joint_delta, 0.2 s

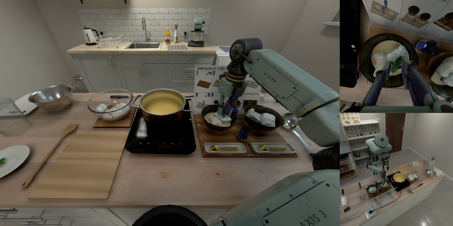R joints 77 107 -74 92 -71 105 8, 670 -240 111, 0 0 -100, 19 -98 0, 26. Torso joints 619. Base. Head 0 40. Camera 241 0 458, 76 0 -64, 0 -100 0

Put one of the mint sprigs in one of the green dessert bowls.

R503496497507496494503498 B500500500
